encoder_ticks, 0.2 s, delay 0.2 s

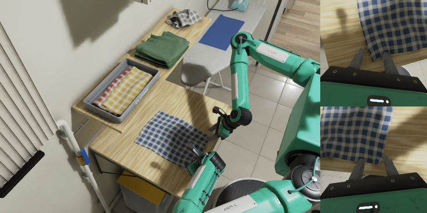R joints 87 20 -115 131 -141 80 -70, 428 -14 47, 50 14 -85, 22 -97 -2, 50. L joints 93 54 -125 139 31 -60 82, 443 183 45, 49 -19 -85, -40 -92 -2, 50. Torso joints 670. Base. Camera 285 716 1110, 32 -55 -77, -87 -50 -1
3035,2277,744,3542,439,2963,1247,50,3103,2657,626,3632,2398,1363,2976,50,670,0,0,2048

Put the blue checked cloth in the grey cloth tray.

3028,2313,807,3524,532,2953,1337,50,3150,2651,642,3608,2538,1391,2796,50,668,0,0,2048
